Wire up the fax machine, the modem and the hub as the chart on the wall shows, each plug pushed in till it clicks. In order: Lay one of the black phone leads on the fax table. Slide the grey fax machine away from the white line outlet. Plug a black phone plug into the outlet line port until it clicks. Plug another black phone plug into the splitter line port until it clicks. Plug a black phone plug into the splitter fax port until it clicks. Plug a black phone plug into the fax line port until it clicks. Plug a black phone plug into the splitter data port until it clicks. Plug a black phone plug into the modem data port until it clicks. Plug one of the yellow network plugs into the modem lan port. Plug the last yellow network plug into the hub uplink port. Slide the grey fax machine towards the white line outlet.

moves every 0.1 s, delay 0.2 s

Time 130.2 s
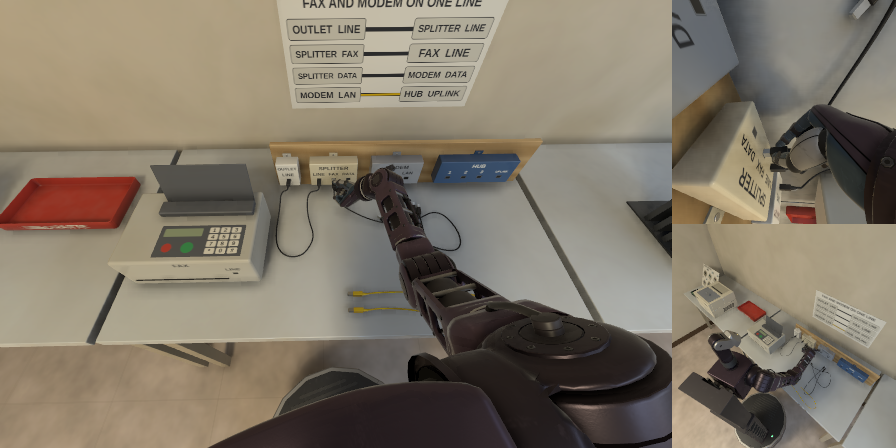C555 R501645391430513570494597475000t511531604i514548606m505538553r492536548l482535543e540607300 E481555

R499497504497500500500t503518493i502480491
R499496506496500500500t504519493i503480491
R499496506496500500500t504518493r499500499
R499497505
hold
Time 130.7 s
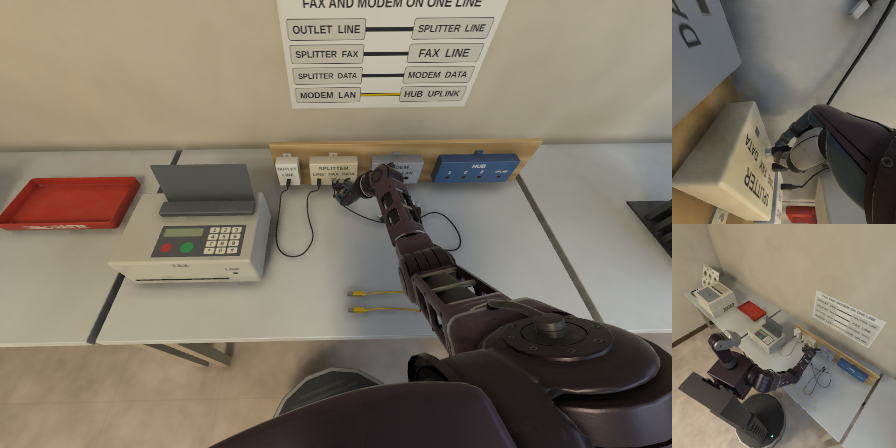C555 R501644392430516570494596472000t509533604i514549606m505538553r492536548l482535543e540606301 E481555

hold
hold
R498499502503506498500t506518493i504478491
R497499501505513496500i504478490
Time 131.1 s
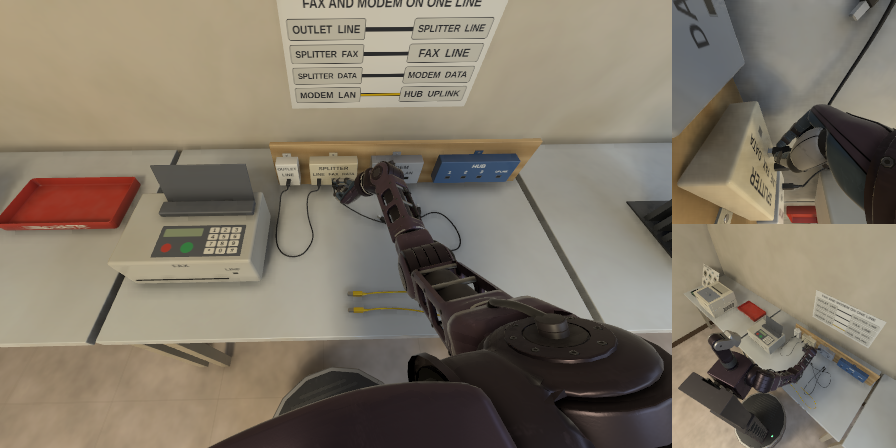C555 R501644393430517569494595470000t509533604i513549606m505538553r491536547l481535543e540605303 E481555

R496499500507518495500
R497498500507518495500
R497498501508518495500
R497498502508518495500
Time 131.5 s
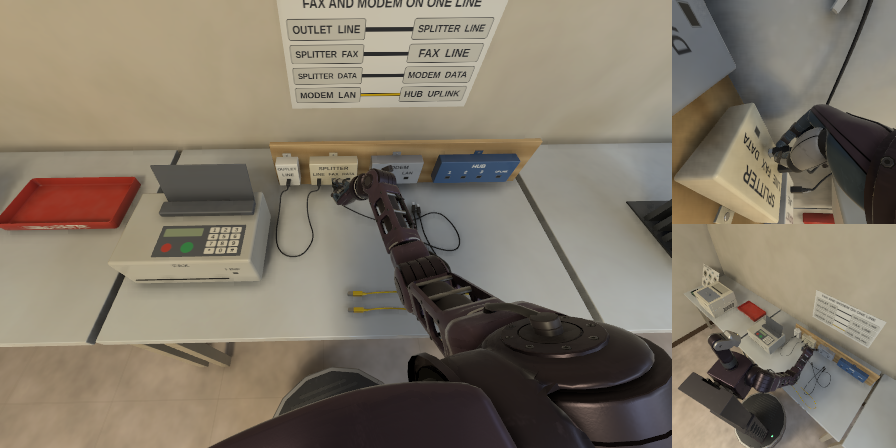C555 R501644393442516580494597476000t509533604i514549606m505538553r491536547l481535543e538608298 E481555

R497498502508519495500
R497498503508519495500
R498498503508519495500
R498499503508518495500
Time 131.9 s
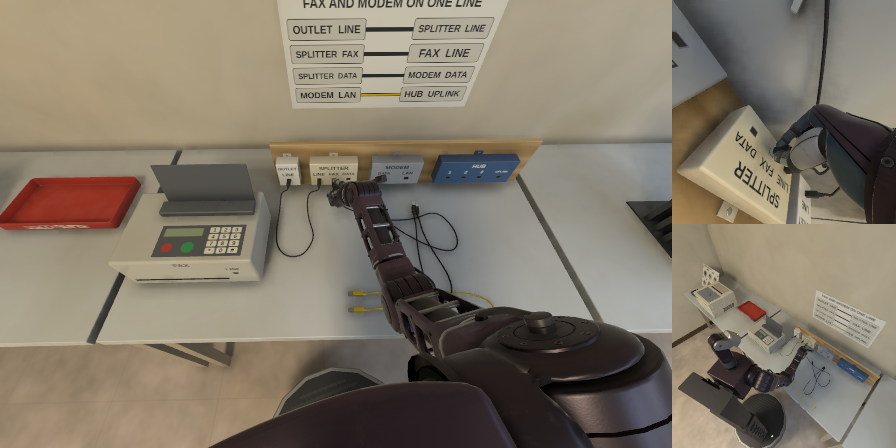C555 R501644393462512592496599486000t510534604i514550606m505538553r491536547l481535543e532613292 E481555

R499499502505513496500
hold
hold
hold
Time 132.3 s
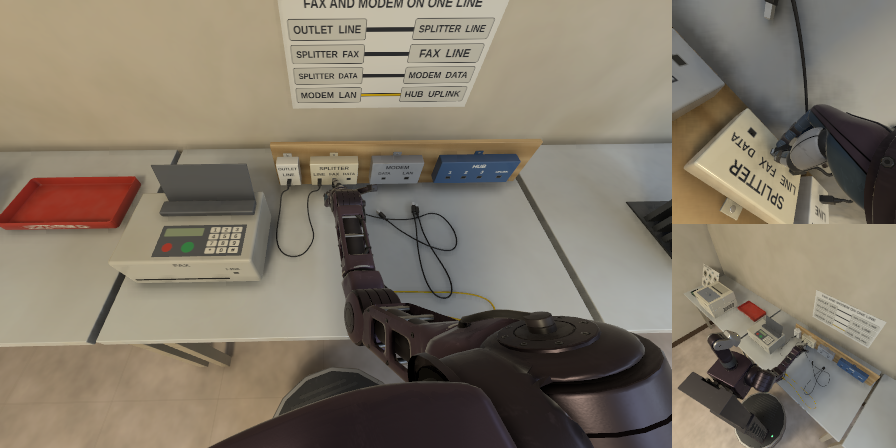C555 R501644393480506598500600494000t510534604i514550606m505538553r491536547l481535543e516613286 E481555

R501498503
R501497506499501500500t506525488i506469484
R502496508498501500500t506527486i506467482
R502496511497501500500t507528485i507467481
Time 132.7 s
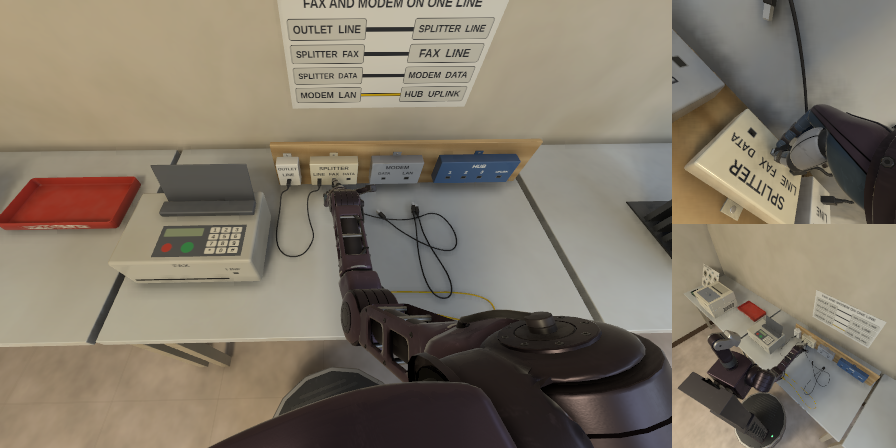C555 R500644393481506598500600493000t510534604i514550606m505538553r491536547l481535543e515612286 E481555

R502496512497501500500
R502496513497501500500
R501496514498500499500t507527486
R501496515499500499500
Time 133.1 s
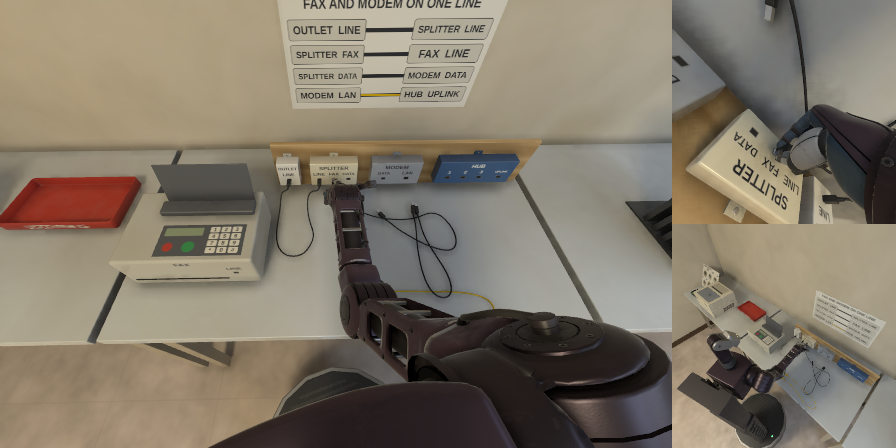C555 R501644394481512598500599488000t509535603i513550606m505538552r491536547l481535543e514611289 E481555

R501496514499501499500
R501496512500501500500
hold
hold
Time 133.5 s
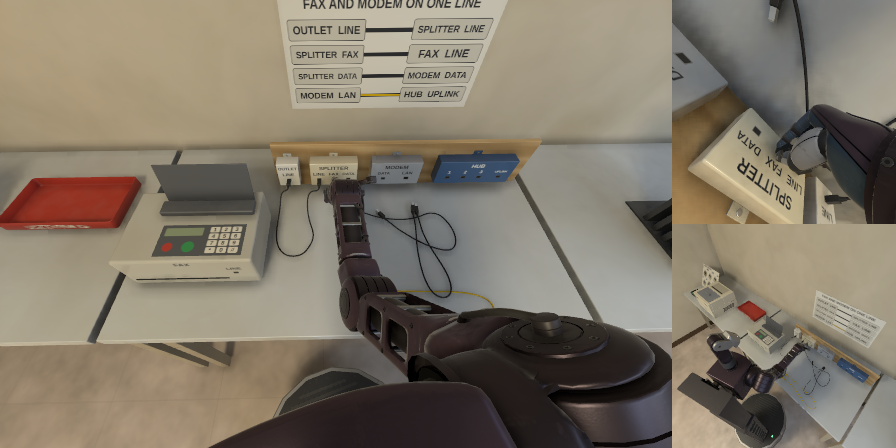C555 R501644396481515597500599484000t508535603i513550606m505538553r491536547l481535543e514610292 E481555

hold
R500498509
R500499505
R500500502
R500500499
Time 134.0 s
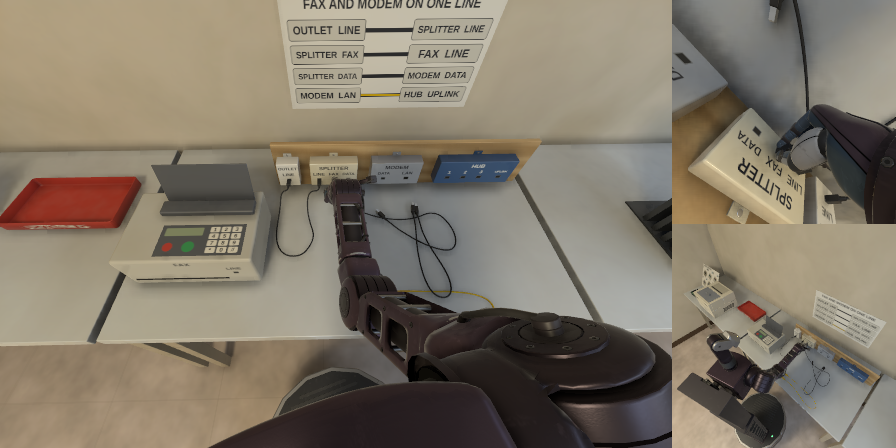C555 R501644396481515597500599484000t508535603i513550606m505538553r491536547l481535543e514609292 E481555

R500501497
R500501497
R500501497t507525488i506469484
Rt506521490i505473487
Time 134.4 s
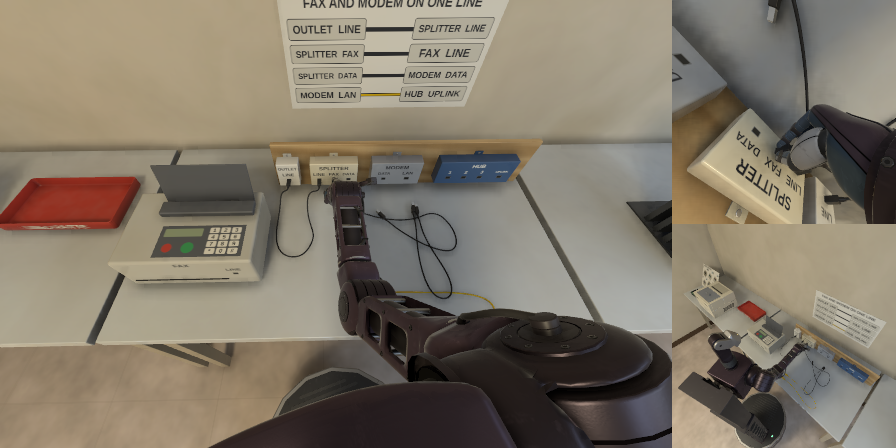C555 R501644394481514597500599485000t508534603i513550606m505538553r491536547l481535543e514610289 E481555

Rt507524488i506471485
Rt507527486i506468482
Rt508529485i507467481
Rt507526487i506470484r500500501
Rt506511495i503485493m500498503l500500502
Rt504494500i500503498m500499505r500499504l501497504
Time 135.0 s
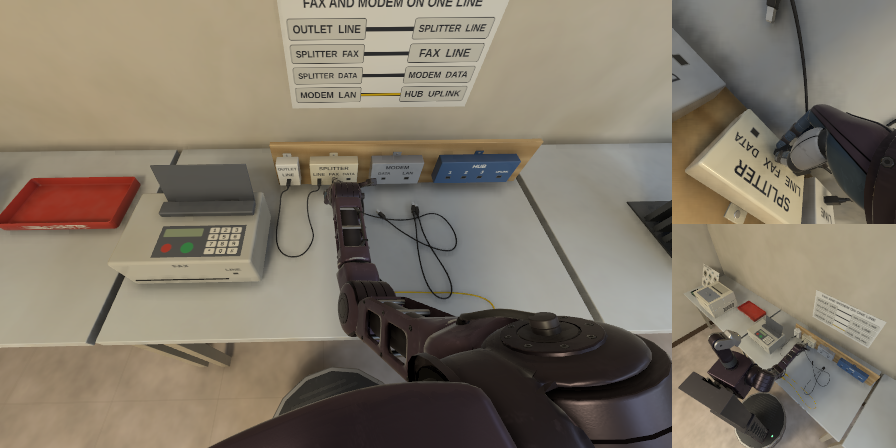C555 R501644394481514597500599486000t509533604i513549606m505538553r491536547l481535543e514610288 E481555

Rt504487501i499509499m500499506r501498505l501498506
Rt504486501i498510499m500500506
Rt501490501m500500505r500500503
Rt500497500i499503500m500500504r500500502l500500502
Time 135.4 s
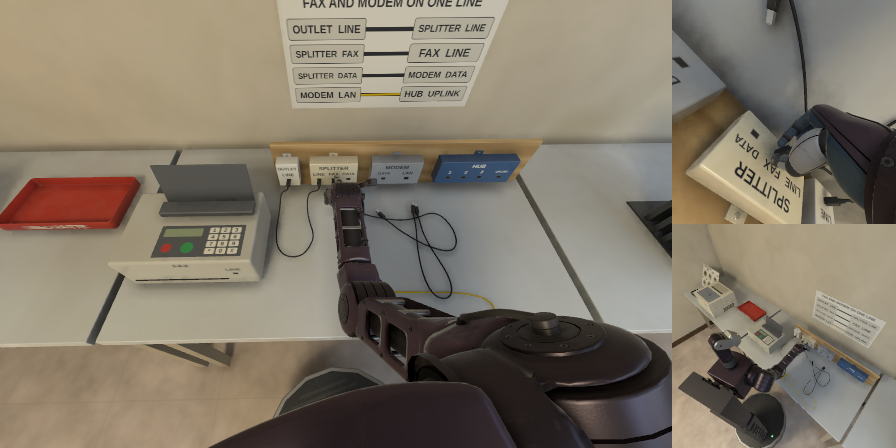C555 R501644393481514597500599486007t512525604i513554605m505536557r492534551l482533548e513610288 E481555

Ri500500501m500501505r500500502l500500501
R500500497m500501505
R503500494i500499500m500502505r500500501
R507501488r500500501e505508488
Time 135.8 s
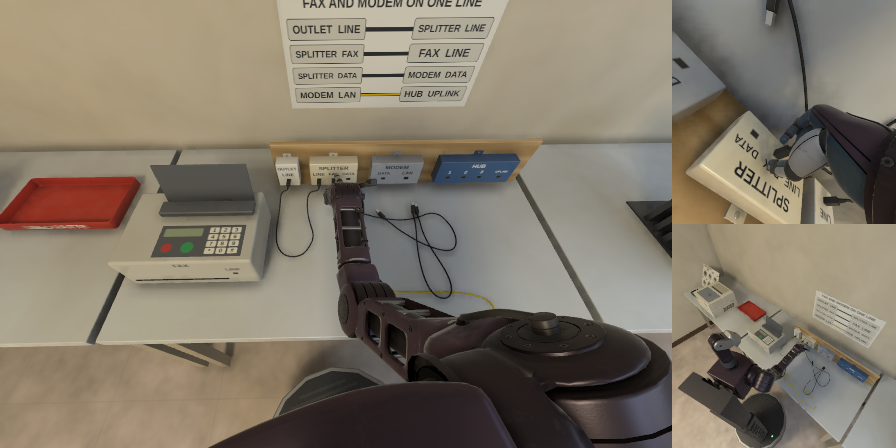C555 R501644393481514597500599486015t513520604i513560606m506535562r492534554l482533550e513611288 E481555

R511500482e510512482
R516498475500499498500m499501501e516516477
R520493471501497496500e523518473
R523486470502494491500m500500499e531517474
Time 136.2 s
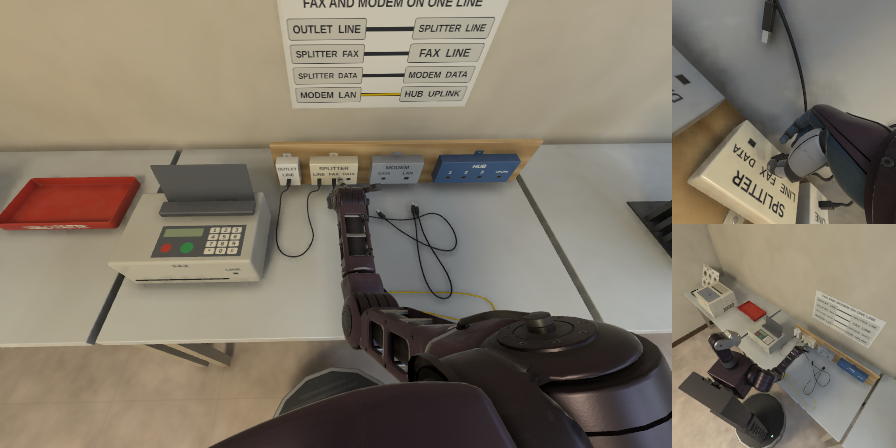C555 R504644388481514597500599485016t513520604i513559605m505537566r492534555l482533550e515613284 E481555

R524479473502491487500m500500498e536514479
R524475477502488483500e532510484
R522476483502487482500m500500498e528506490
R520479486503487482500e527504493
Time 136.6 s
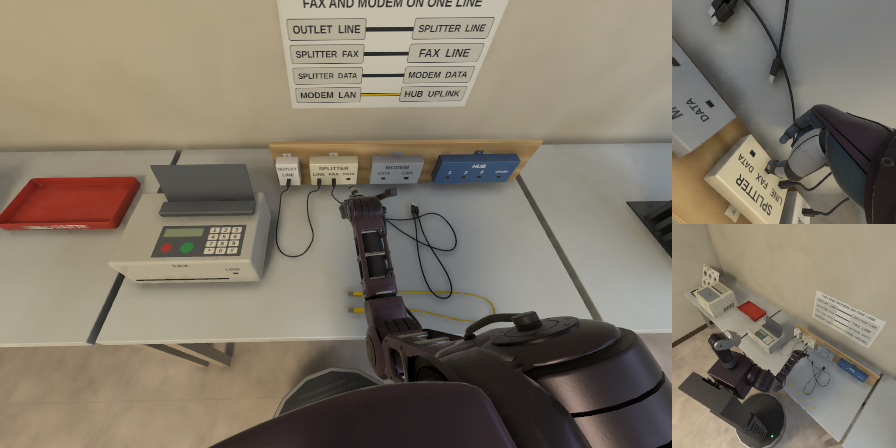C555 R512639378475516596513598487016t513520604i513559605m505537565r492534555l482533550e525619275 E481555

R517482489503487482500m500499499e529502496
R517485490503487482500m500499499
R515487491503487482500
R514489492503487482500
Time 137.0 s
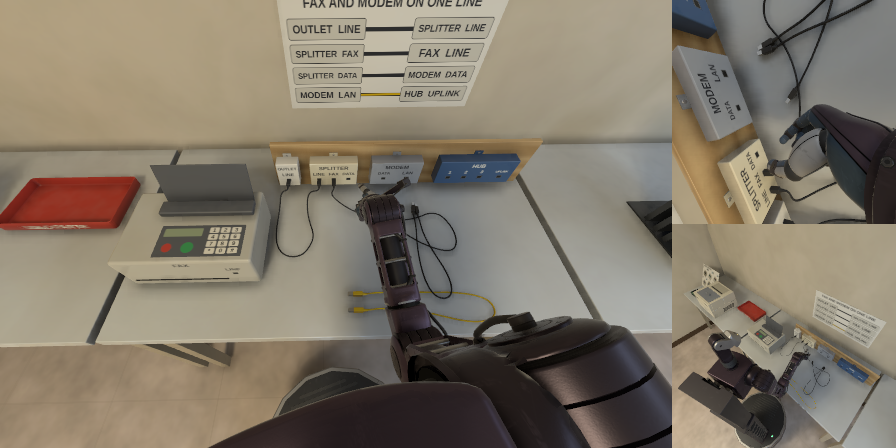C555 R520631372464520591538593495016t513520604i513559605m505537563r492534555l482533550e536621271 E481555

R513491493502487482500
R513492494502487482500
R513494494502487482500
R513495494503487482500e531494498
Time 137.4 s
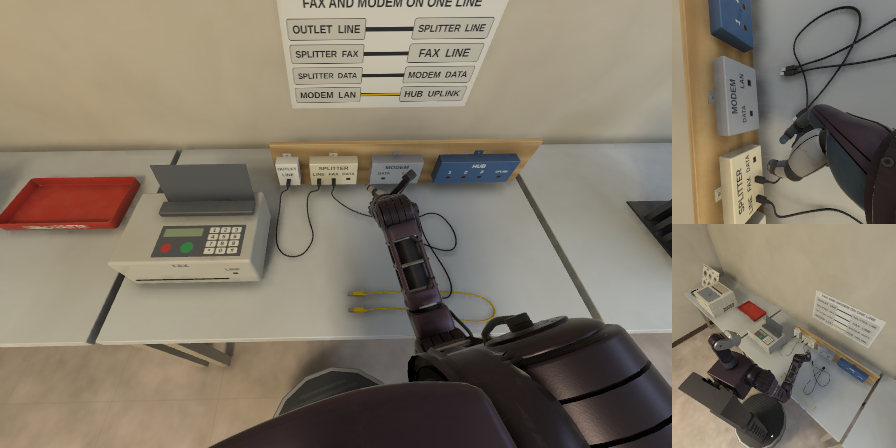C555 R525628369454527585558581505015t513520604i513559605m505537563r492534555l482533550e546621271 E481555

R512496494503487482500e532492498
R512498494502487482500
R511499495502487482500
R511501495502487482500
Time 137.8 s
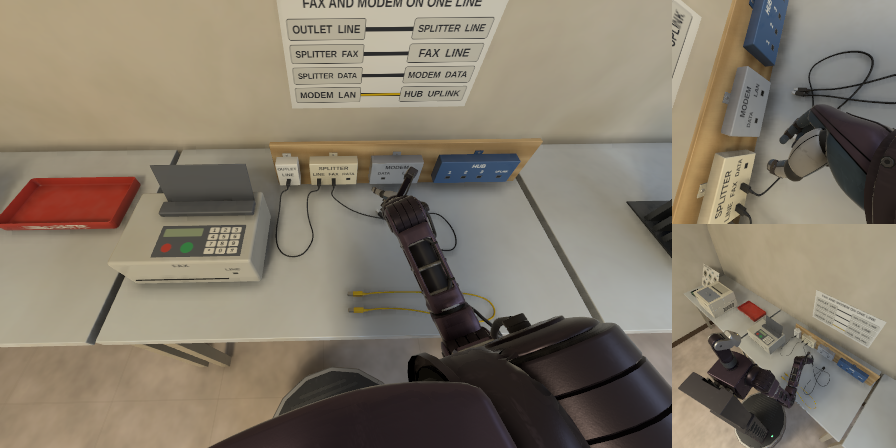C555 R529627367448536577573565519015t513520604i513559605m505537563r492534555l482533550e557619270 E481555

R511502495503488483500
R511503495503488483500
R511505495503487482500
R510507496502487482500e526487498
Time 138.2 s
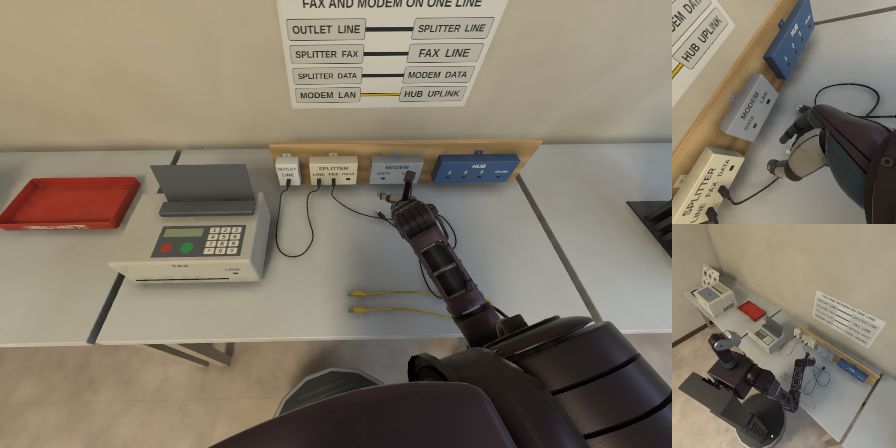C555 R534627365445546570582546533015t513520604i513559605m505537563r492534555l482533550e567616269 E481555

R511510496502487482500e525487498
R511514496502487482500e523487497
R511518496502487482500e519489495
R509521497502488484500e514491496
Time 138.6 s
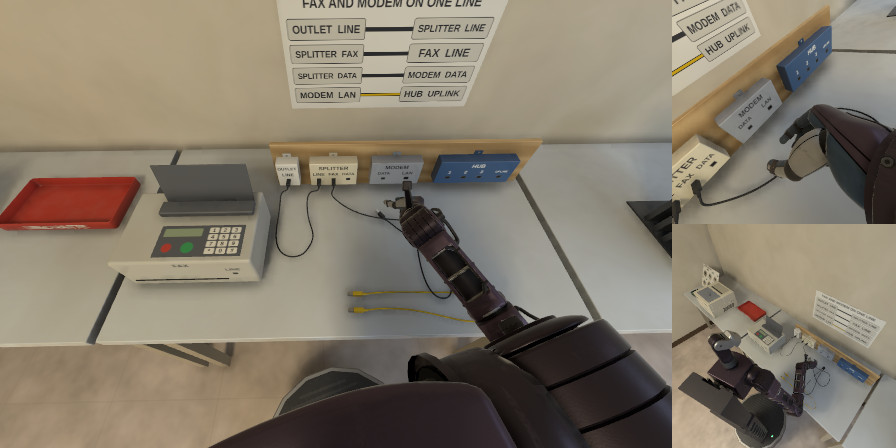C555 R538631363446557562584526549015t513520604i513559605m505537563r492534555l482533550e576611268 E481555

R506523499502490486500e508495497
R504523500502492489500e503498499
R501521501501494491500
R499516501501496494500
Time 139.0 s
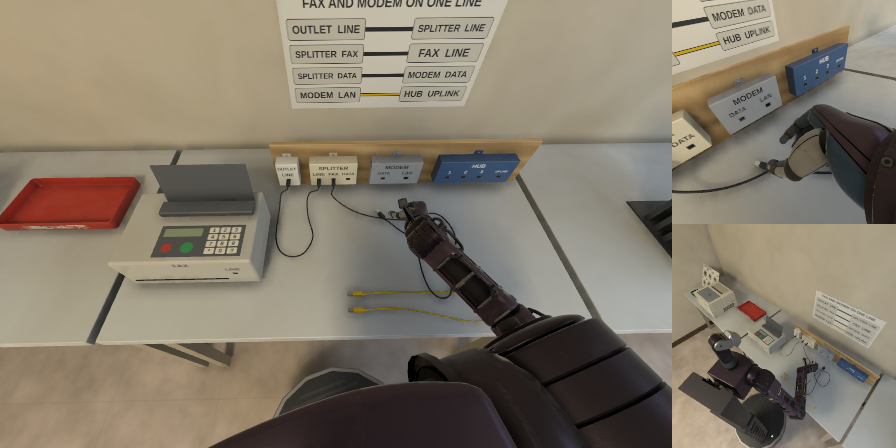C555 R542639362450566556579508561015t513520604i513559605m505537563r492534555l482533550e581608266 E481555

R498510502501497496500
R498506501
R499503501500499498500
R499502500
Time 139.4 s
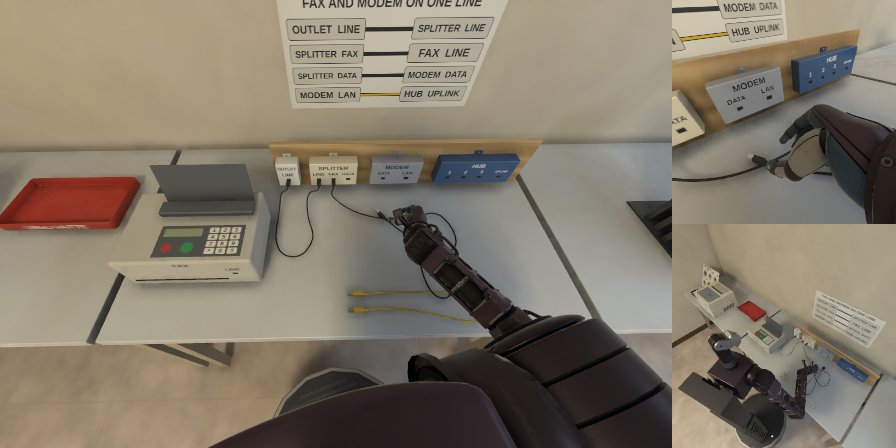C555 R542645363452569554576501565015t513520604i513559605m505537563r492534555l482533550e580608266 E481555

hold
hold
hold
B499496499
B495487498
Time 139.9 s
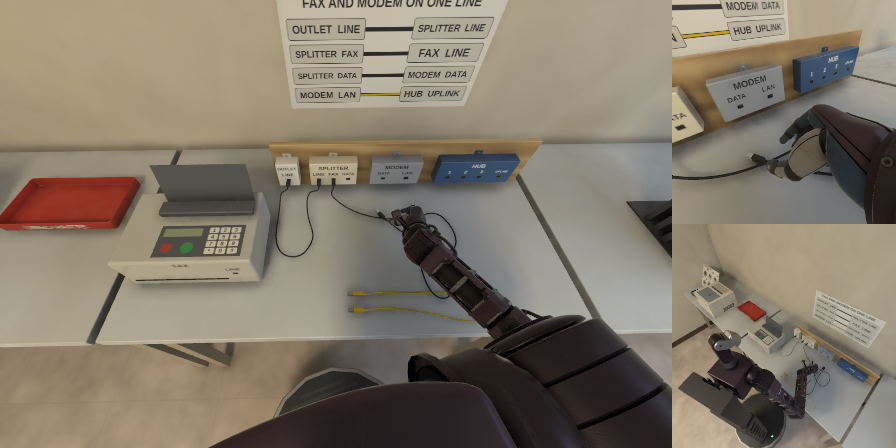C555 R542646363453570554575500566015t513520604i513559605m505537563r492534555l482533550e580609267 E481555

B491477497
B490475497
B494484497
hold
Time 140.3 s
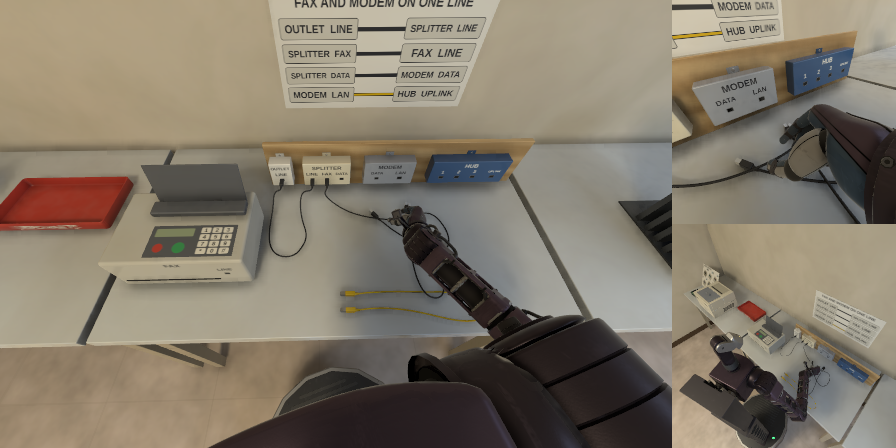C555 R542646363453570554575500566015t513520604i513559605m505537563r492534555l482533550e579609267 E481555

hold
hold
hold
hold
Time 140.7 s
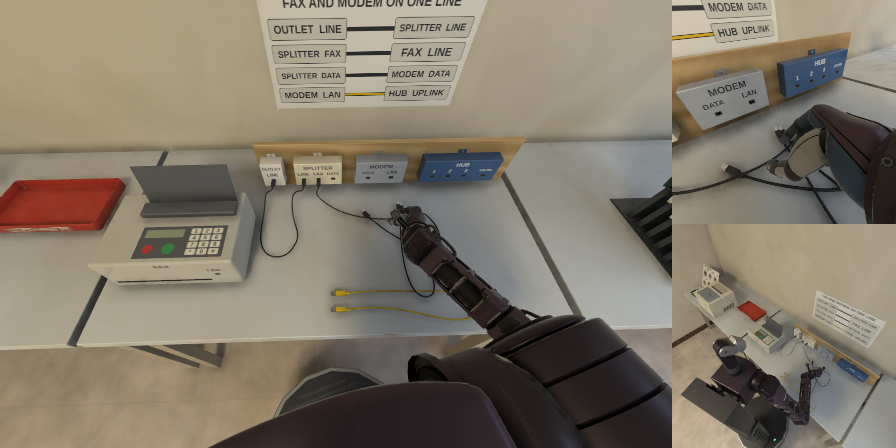C555 R542645363453570554575500566015t513520604i513559605m505537563r492534555l482533550e581609266 E481555

hold
hold
R495501501500498500500
R490503503500496499500
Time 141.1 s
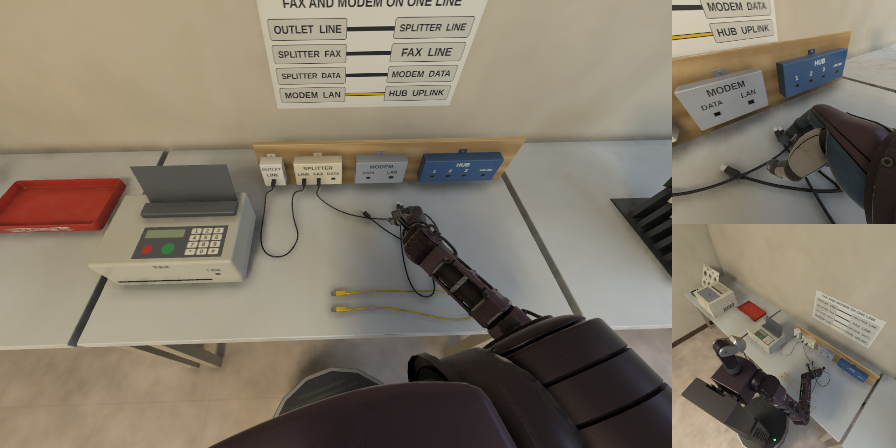C555 R542646363453570554575500566015t513520604i513559605m505537563r492534555l482533550e580609267 E481555

R481506506499492499500
R471508508499489499500
R463511511499486498500
R458512512499483498500
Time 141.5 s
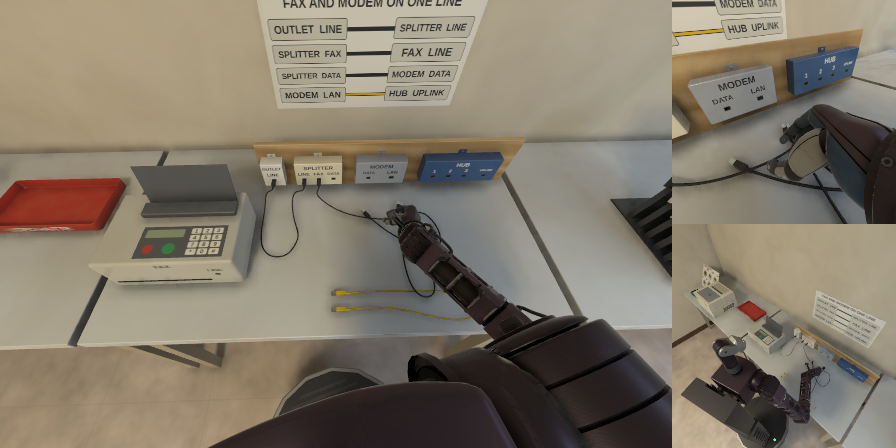C555 R537647364450571550571500571015t513520604i513559605m505537563r492534555l482533550e579609268 E481555

R456513513498482497500
R456513513498482498500
R460511512498484498500
R465509510499486498500e487494526
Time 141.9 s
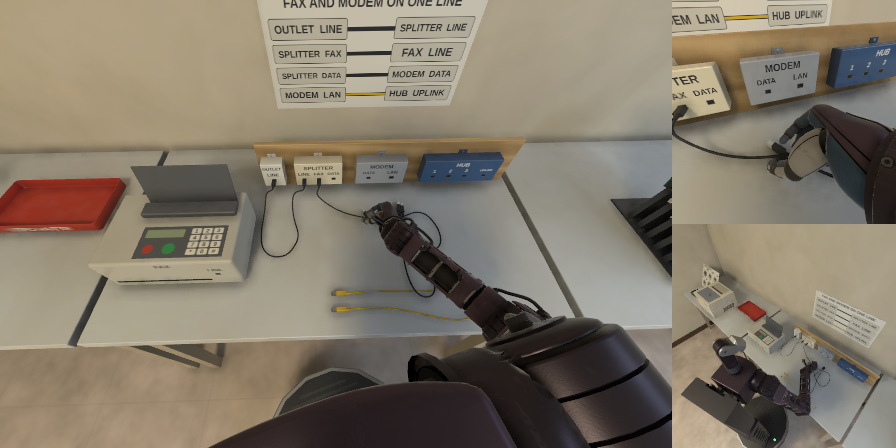C555 R522652369443573537554499584015t513520604i513559605m505537563r492534555l482533550e574610277 E481555

R473507507499489498500
R480506505499492499500
R487504503499495500500
R492502502500497500500
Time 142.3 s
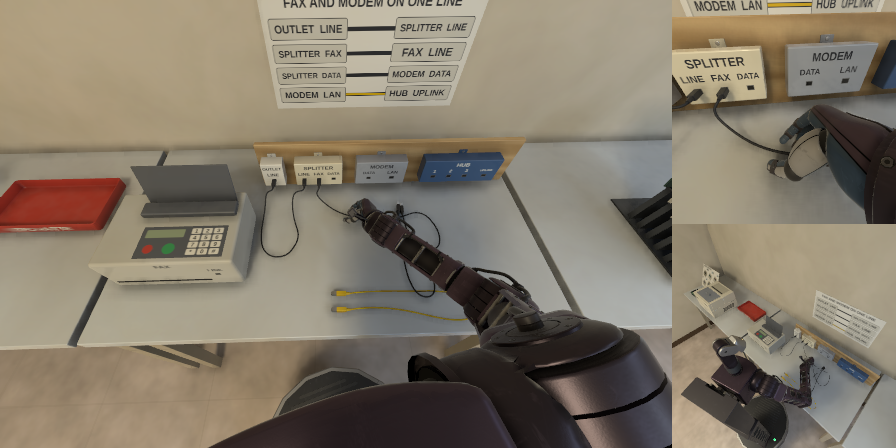C555 R509656372439575526539500592015t513520604i513559605m505537563r492534555l482533550e568608286 E481555

R496500501500498500500l501500500
Rt500501500
hold
hold
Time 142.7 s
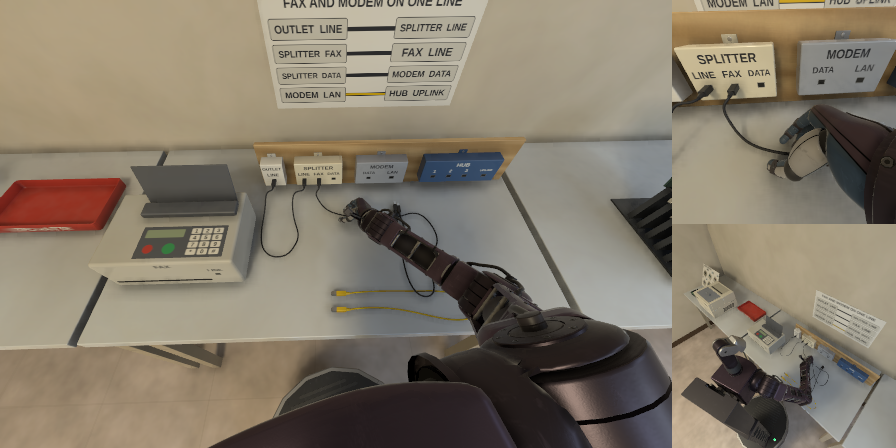C555 R507657373438575523535500594015t513520604i513559605m505537563r492534555l482533550e566607289 E481555

hold
Rt500504500i500495500
hold
Rt499504500i500495500
R499500499t499504500i500495500
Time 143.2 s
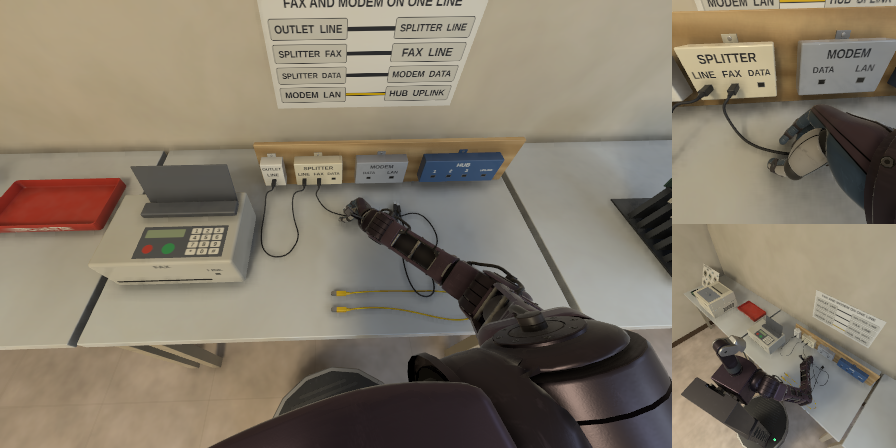C555 R507657373438575523535500594013t513521604i513558605m505537563r492534555l483533550e566607289 E481555

Ri501495500
Rt500504500i501495500
Rt500504500i501495500
Rt499504500i500495500
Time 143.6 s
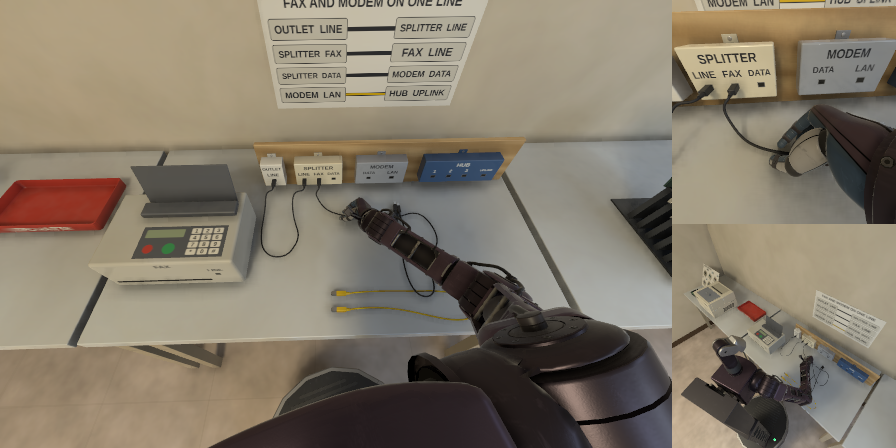C555 R507657373438575523535500594005t513526604i513551605m505536562r492534555l483533550e566607289 E481555

Rt499505500i500495500
Rt499505500i500495499
Rt499505500i501494499
Rt500505500i501495499
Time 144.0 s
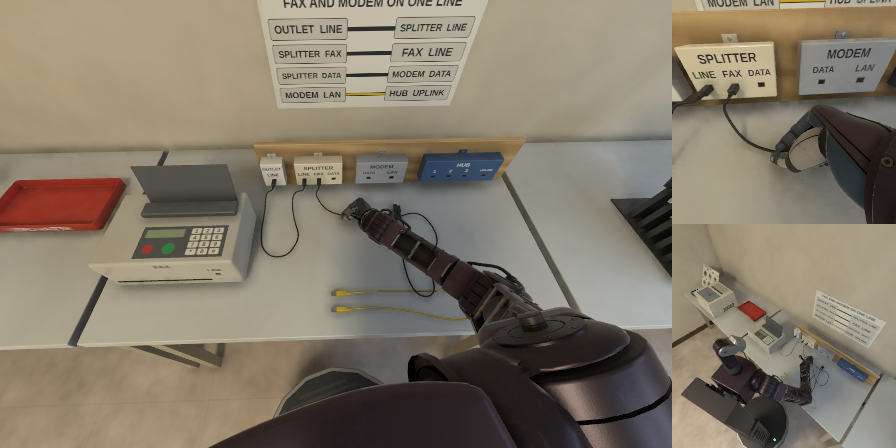C555 R507657373438575523535500594000t513531605i514545606m505536562r492534555l483533550e566607289 E481555

Rt500506500
Rt500508499i501496499
Rt500507498i501496499
Rt500513496i501490496m500500498r500500499l500500499
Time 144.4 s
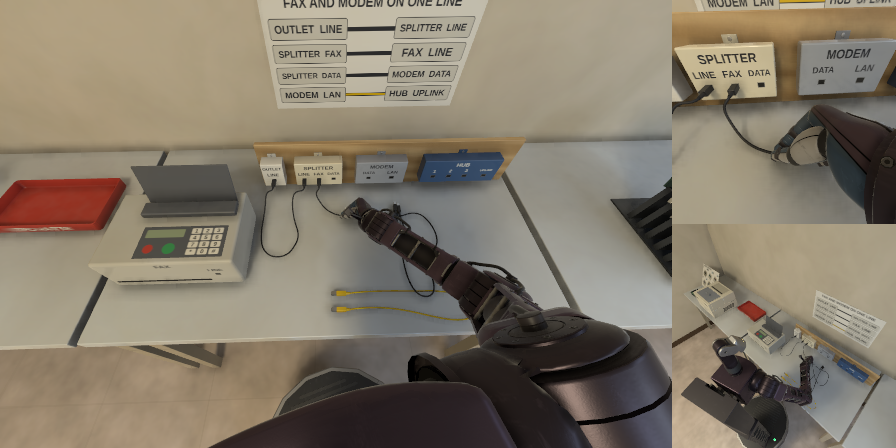C555 R507656373438575523535500594000t513533606i514542605m505536562r492534555l483533550e566607290 E481555

Rt500517494i502485494m500500497r500500497l500500498
hold
Rm500500497l500500498
R500498500r500500498l500500498
R500494500m500500497r500500498
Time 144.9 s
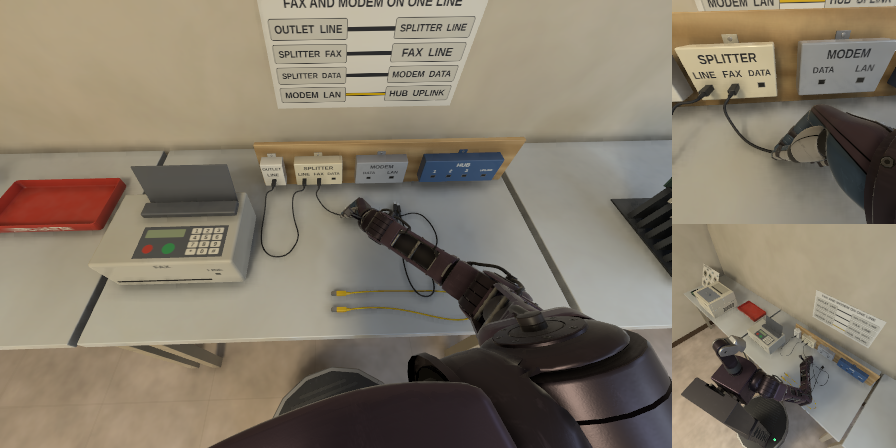C555 R507656373438575523535500594000t513535606i514542605m505537560r492534553l482533548e566607290 E481555

R501487500500499500500i502486494r500500498l501500498
R501479501500498500500m500500497r500500498
R504473505500497499500r500500498l500500498
R507468510501496500500m500500498r500500498l500500498
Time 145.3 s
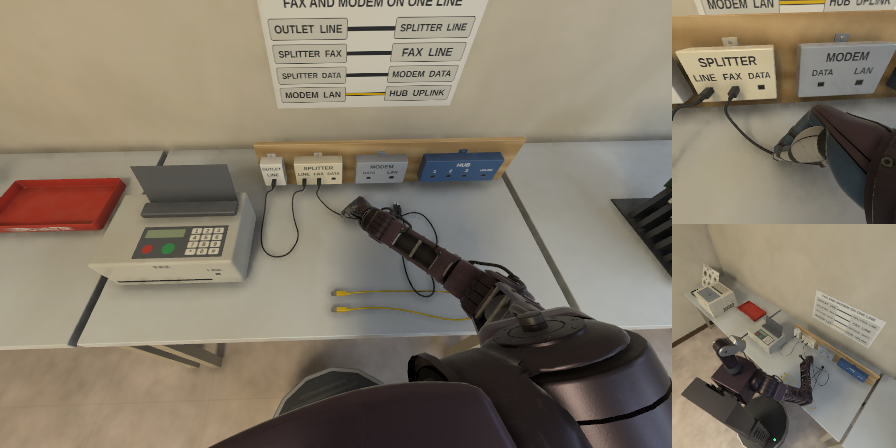C555 R507655373438575523535500594000t511535606i515541605m505537557r492534551l482533547e567607290 E481555

R513469516501494500500t501502499i499501500m500501499r499501499l500501499
R519475520500493500500m500500502r499501502l500501501
R524488522499491500500t501503498i500498499m500500505r500500504l500500503
R527502520499490500500t501506498i501495499
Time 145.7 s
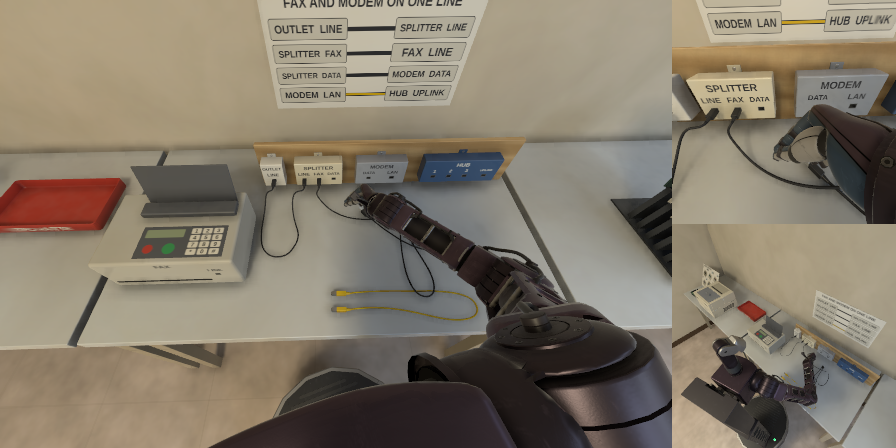C555 R509645375438575521532500595000t511535606i515542605m505537554r492534549l482533544e573600294 E481555

R526516516500491500500t501507498i501494498m500500502
R522526511500493500500r500501500e497478520
R515530506500496500500t501506498m500500499r500500499e491483520
R509528503501498500500
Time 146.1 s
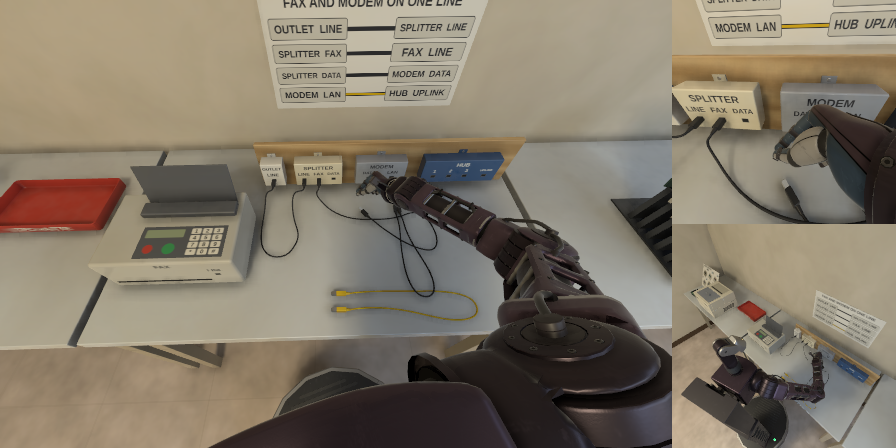C555 R519644383435575512519501598000t512535605i514544606m505537559r492534552l482533547e577590301 E481555

R503522501
R500515499l500500499
R500509499t501505498
Ri501495499
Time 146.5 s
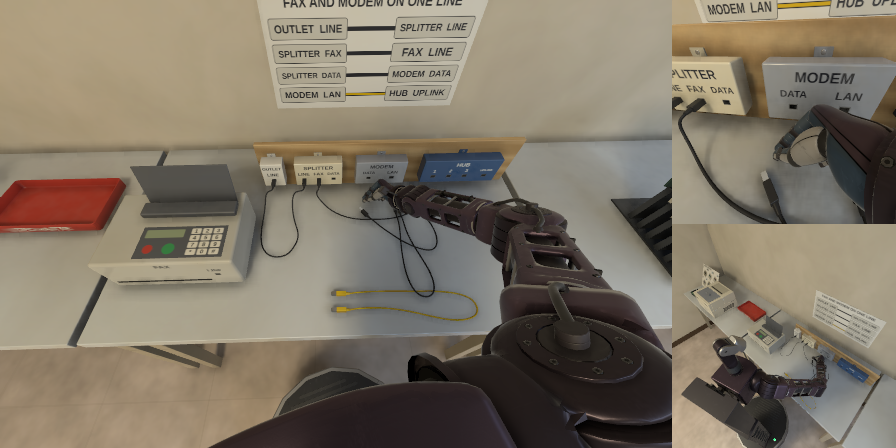C555 R523654385434575510515500599000t511535605i514543605m505537558r492534551l482533547e573584308 E481555

hold
hold
Rt501505498i501496498
hold
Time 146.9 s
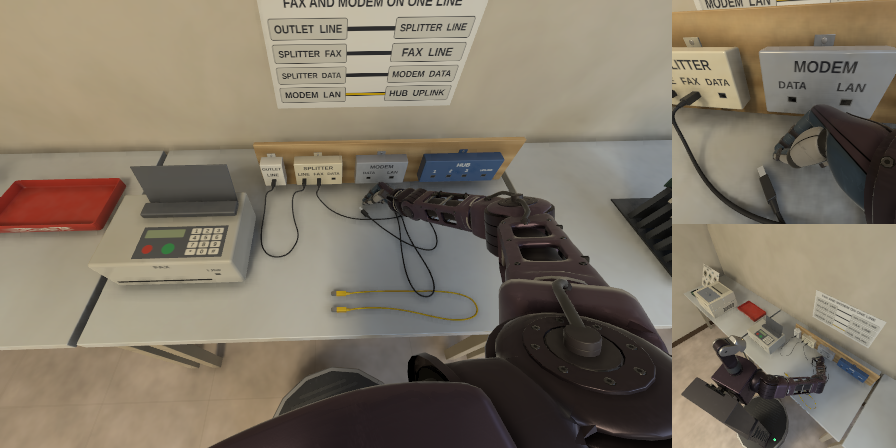C555 R523656386435575510515500599000t512535605i514543606m505537558r492534551l482533546e571583311 E481555

hold
R499500498i501496499
hold
R499499498
R499499498
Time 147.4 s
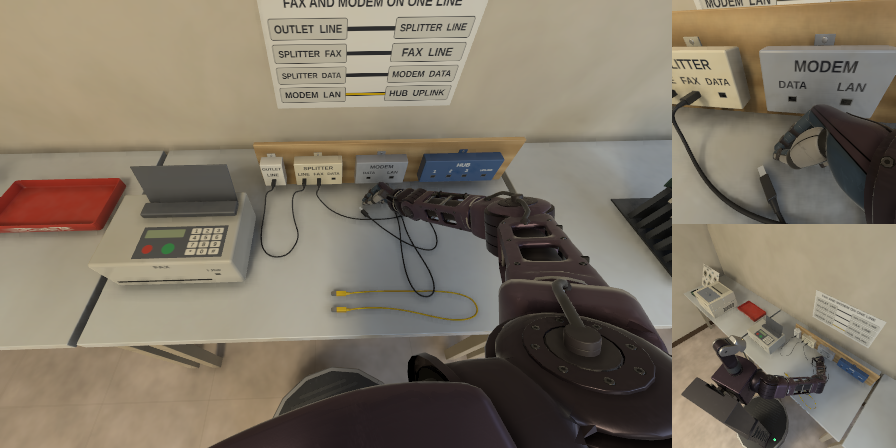C555 R523656385435575510515500599000t512535604i515543605m505537558r492534551l482533546e571583311 E481555

Rt500504498
Ri500496498
Rt500503498
Rt500499500i500501500m500500501r500500501l500500501
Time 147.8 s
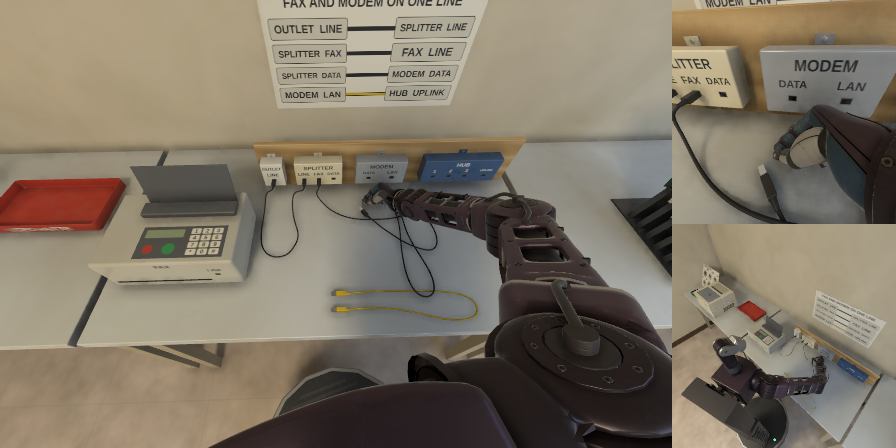C555 R523656385435575510515500599000t512535604i515543606m505537558r492534551l482533546e571583310 E481555

Rt500490500i499511501m500500503r500500502
Rt500484500i499517501m500500504r500499503l501499502
Rt500485500i498515500l501499502
Rt500492501i498508500m500500502
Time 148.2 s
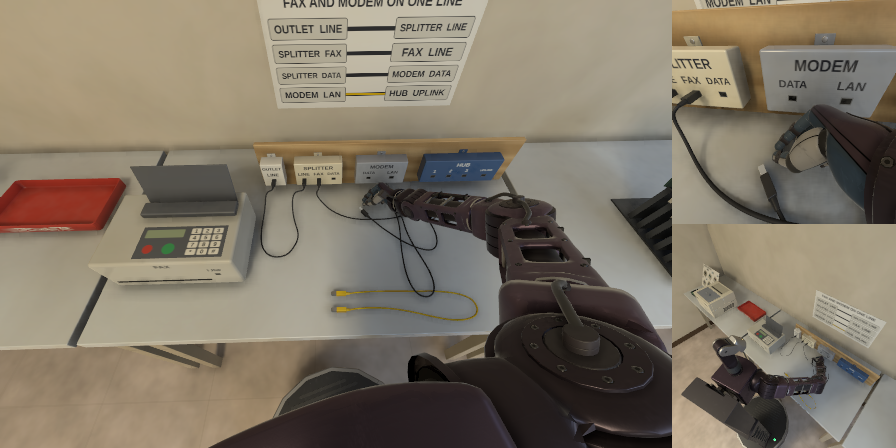C555 R523656385435575510515500599000t512530604i515549606m505537560r492534553l482533547e571584310 E481555

Ri499502500r500500501l500500501
hold
R498499498t501501500l500500501
R497495498500501500500i499499500
R498490497e509518481
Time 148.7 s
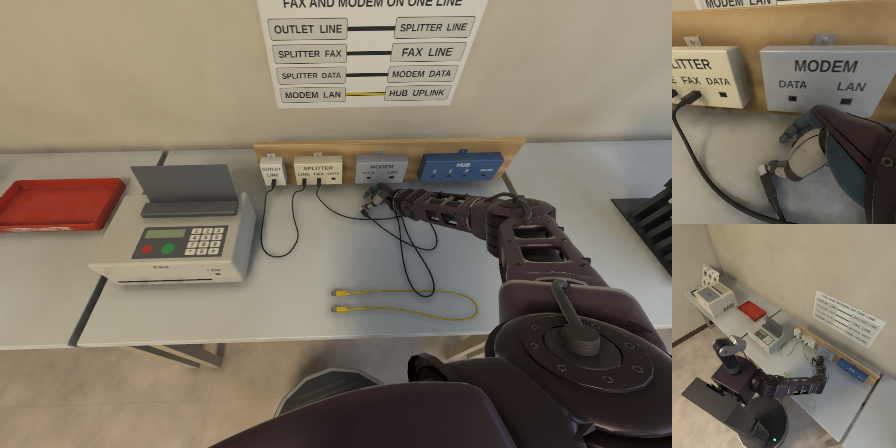C555 R523656385435575510515500599017t512519605i513560606m505537562r492533555l482532549e571583310 E481555

R500484495500503500500e514521474
R502475490500506500500l500501500e517522468
R504469487501511501500
R507468482502516501500
